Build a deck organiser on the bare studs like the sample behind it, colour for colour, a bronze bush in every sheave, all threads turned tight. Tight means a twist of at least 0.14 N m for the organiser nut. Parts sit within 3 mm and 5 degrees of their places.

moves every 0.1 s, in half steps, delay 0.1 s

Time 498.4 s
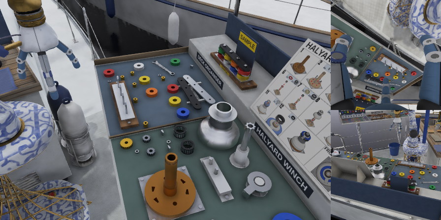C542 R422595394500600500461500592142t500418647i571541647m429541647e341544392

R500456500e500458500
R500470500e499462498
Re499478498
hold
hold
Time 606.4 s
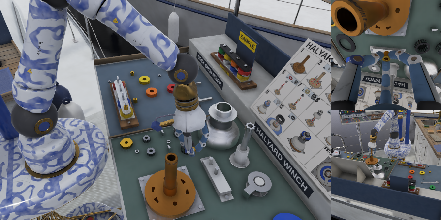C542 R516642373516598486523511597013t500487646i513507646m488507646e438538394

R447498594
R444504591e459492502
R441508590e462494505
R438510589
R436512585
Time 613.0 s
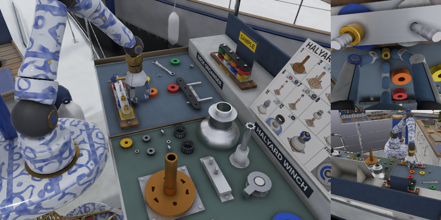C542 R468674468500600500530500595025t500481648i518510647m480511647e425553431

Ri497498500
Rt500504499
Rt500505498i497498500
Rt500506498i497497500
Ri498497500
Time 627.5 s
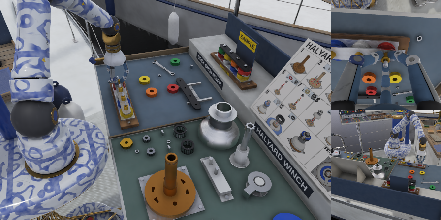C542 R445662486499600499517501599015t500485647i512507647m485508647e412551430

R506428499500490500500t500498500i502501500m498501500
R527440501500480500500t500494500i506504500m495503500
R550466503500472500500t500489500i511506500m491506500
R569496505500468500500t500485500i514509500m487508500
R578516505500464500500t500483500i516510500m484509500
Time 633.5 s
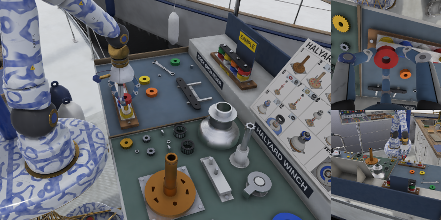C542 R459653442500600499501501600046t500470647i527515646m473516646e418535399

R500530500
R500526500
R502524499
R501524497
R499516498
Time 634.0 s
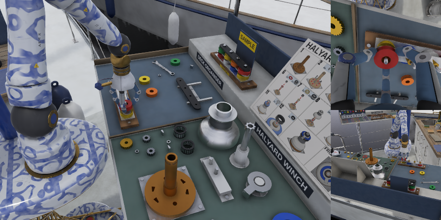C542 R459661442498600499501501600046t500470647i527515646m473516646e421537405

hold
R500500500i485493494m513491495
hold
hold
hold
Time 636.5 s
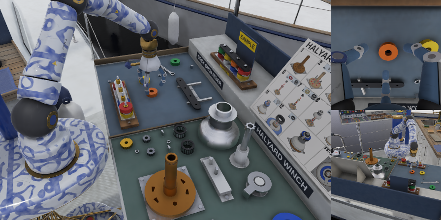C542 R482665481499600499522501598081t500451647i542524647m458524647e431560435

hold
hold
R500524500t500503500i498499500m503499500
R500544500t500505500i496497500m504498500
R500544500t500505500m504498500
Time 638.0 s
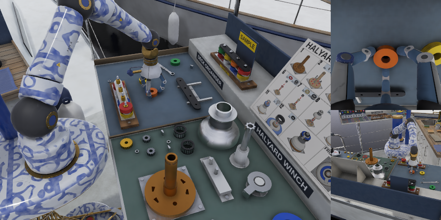C542 R483675482500600500522500598051t500468647i529517647m470517647e433564439

R499478498t500501500i499500500m502499500
R496452495500502500500t500505498i494496498m506497498
R489430490500504500500t500509496i488493495m511493496
R468422471500504500500t500512495i484490493m515491494
R448428451500504500500i485491494
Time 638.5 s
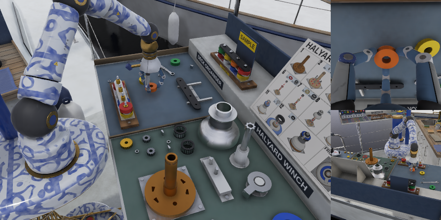C542 R482665481500600500523500597046t500471647i527516647m472516647e431559435

R432440437500504500500e445434435
R425456431498506501500e447440430
R422472429498506501500e456448426
R425484430498504501500
R440492444498504501500
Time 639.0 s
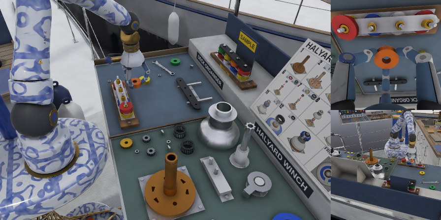C542 R464651465500600501527499596045t500471646i527516646m472516646e418542416

R458496462
R480500481
hold
R500500500
R500500500498500501500
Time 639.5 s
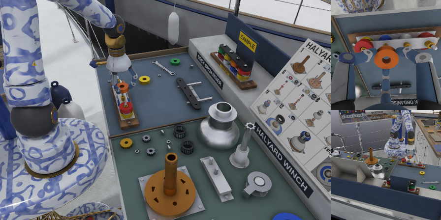C542 R455650457500600500529500596045t500471646i527516646m472516646e414537406

hold
R500502500
R499512498
R498524496502500499500
R499532498
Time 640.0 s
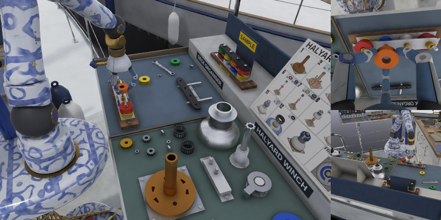C542 R454651457500600500529500596045t500471646i527516646m472516646e415537407

R499532498
R500530500
R499526498
R500524500
R499524498
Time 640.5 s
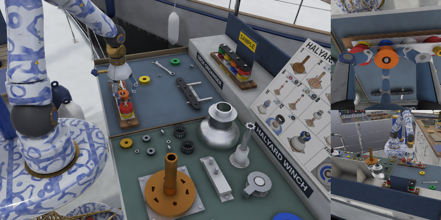C542 R454660456500600500529500596045t500471646i527516646m472516646e416540413

R500516500
hold
hold
hold
R500500500500494500500t500505499i493495498m507496498
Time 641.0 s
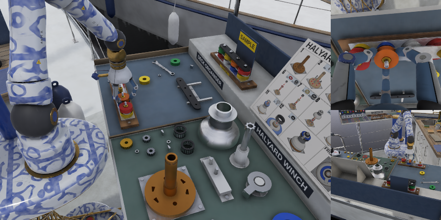C542 R454663456500600500529500596045t500471646i527516646m472516646e416541415

R500500500500488500500t500501500i499500500m501500500
R500500500500484500500t500499500i501500500m499500500
R500498500500486500500t500499500i501501500m499501500
R502490499500492500500t500498500i502501500m498501500
R502478499t500497500i502501500m498501500
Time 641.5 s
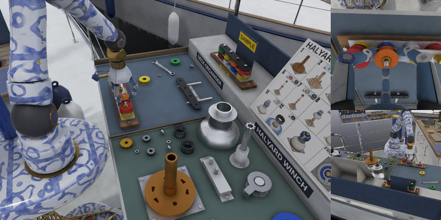C542 R454663456500600500519500598049t500469647i528517647m471517647e417541414

R500458500t500490500i507504500m493504500
R499444498t500486500i511506500m489507500
R499448498t500487500i511506500m490506500
R500462500500500500500
R501480502
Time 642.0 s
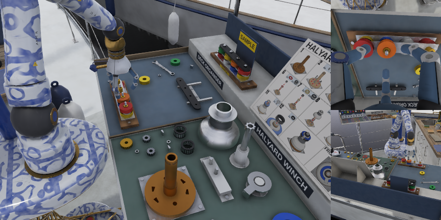C542 R454651456500600501518499598075t500455647i539523647m461523647e416537406

hold
hold
hold
B500502500
B500507500
B500515500
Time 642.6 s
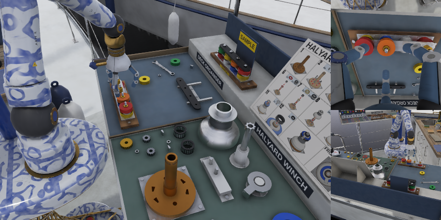C542 R454650457500600501518499598079t500453647i541524647m459524647e415536406

B501523500
B501530500
B501536499
B501541499
B501545500
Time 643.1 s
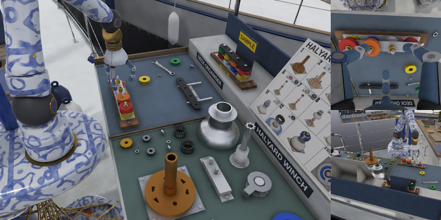C542 R450650468500600501518499598079t500453647i541524647m459524647e411536417

B501547500
B501548500
B502548499
B502546499
R500500500 B501543500
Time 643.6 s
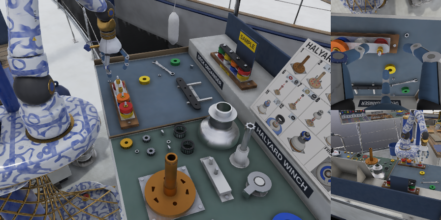C542 R441650492500600501519499598079t500453647i541524647m459524647e402536441

B501539500
B501533500
B501526500
B500519500
B500512500
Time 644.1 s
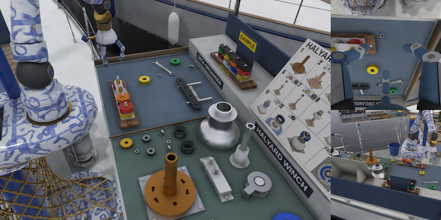C542 R434650510500600500519500598079t500453647i541524647m459524647e395536459

hold
hold
hold
hold
hold
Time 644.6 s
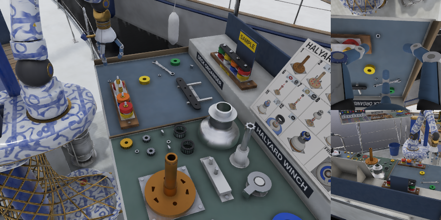C542 R433650513500600501519499598079t500453647i541524647m459524647e394536462

hold
R524508495t500499500m499500500
R551520491500502500500t500498500i501501500m499501500
R576530488
R590534484500502500500
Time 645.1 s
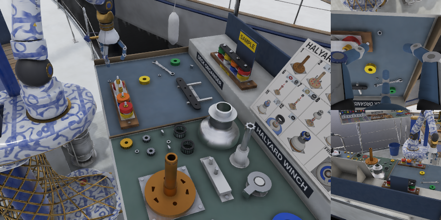C542 R440653512500600500519500598080t500452647i541524647m459524647e398539467

R598536482500504500500i501500500m499500500
R598538482
R594536484499502498500
R588534485499502498500
R567526488
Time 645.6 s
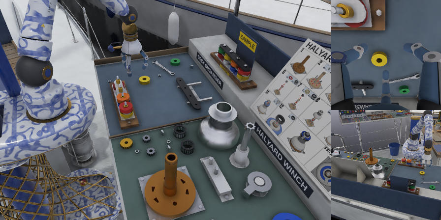C542 R463661508499600500521500598082t500451647i542524647m458524647e411546476

R547516491
R522506496
hold
hold
R499500498
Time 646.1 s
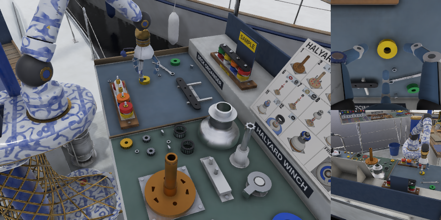C542 R474666506500600500522500598082t500451647i542524647m458524647e418551478

R500504500t500503500i498499500m502499500
R497522504500502500500t500505500i496498500m504498500e501512515
R495540504t500505500
R497542504t500505500i496498500m504498500
R498532501t500505500i495497500m504497500
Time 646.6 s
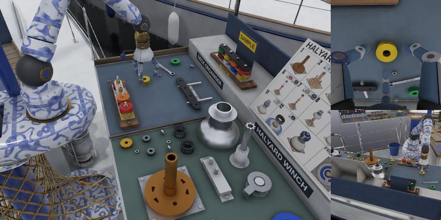C542 R474670506500600500523500597075t500455647i540523647m460523647e419553481

R497518499t500505500m504497500
Rt500505500i495497500m504497500
Rt500505500i495497500m505498500
Rt500505500i495497500m505498500
Rt500505500i495497500m505498500
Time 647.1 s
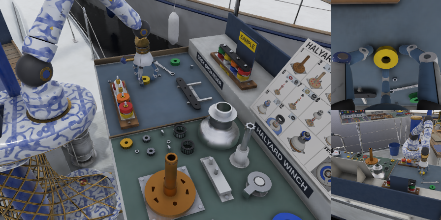C542 R473675506500600500523500597062t500462647i534519647m466519647e420555482

Rt500505500i495497500m505497500
Rt500505500i495497500m504497500
R500498500t500505500i495497500m504497500
R500492500t500501499i498499499m502499499
R500482500t500505498i493496497m507496497
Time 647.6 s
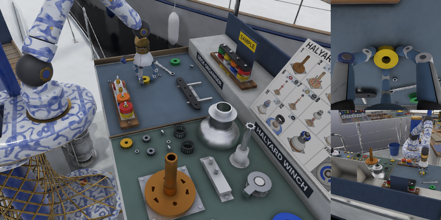C542 R473675506500600500523500597049t500468647i528516647m471517647e420555482

R499462498t500509497i488493495m513493496
R497444493t500512496i485491494m515492495
R483436473500502500500i486492495
R468438451500504500500
R458448434500506500500
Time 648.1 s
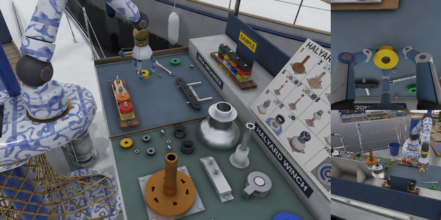C542 R472664504500600500523500597046t500470646i526515646m472516646e416548477

R451458426
R448466423498504501500
R447470421498504501500
R449476420498504501500
R452482427499504503500
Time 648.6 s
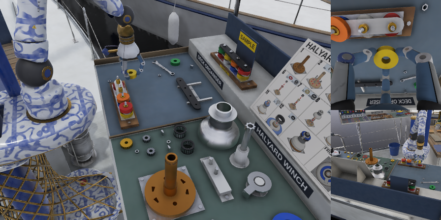C542 R459653485501600500527499596046t500470646i526516646m472516646e404536456

R463490445
R476496463
R487500482
hold
hold
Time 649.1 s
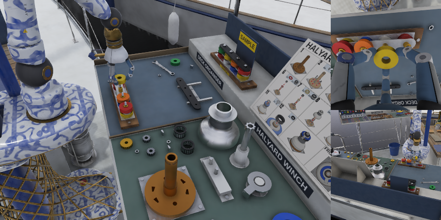C542 R450650472500600501529499596046t500470646i526516646m472516646e399532441

hold
R499512498
R499526498497502499500
R500534500
R500534500
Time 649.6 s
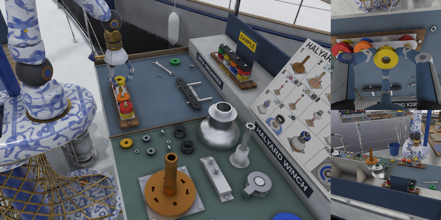C542 R450654471500600499530501595046t500470646i526516646m472516646e400533446

R499530498e510508535
R500526500
R500524500
R499524498
R500516500
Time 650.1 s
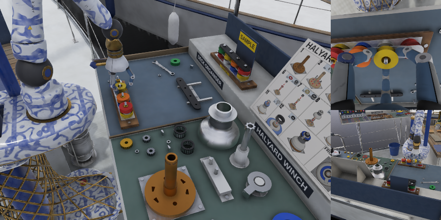C542 R450661471500600499530501595046t500470646i526516646m472516646e403535453

hold
hold
R500500500502492499500t500508498i490493497m511495497
R500500500500486500500t500503499i497498499m504498499
R500500500500486500500t500499500i501500500m499500500
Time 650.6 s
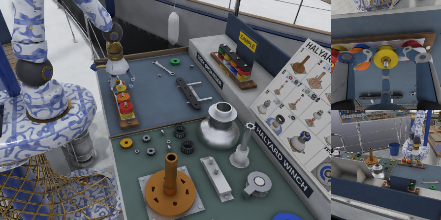C542 R450663471500600499528500596046t500470646i526516646m472516646e404535454

R500498500500486500500t500499500i501501500m499500500
R502484499t500498500i501501500m498501500
R502466499t500498500i502501500m498501500
R501438502500498500500t500494500i505503500m495503500
R507420510500496500500t500489500i510506500m491505500
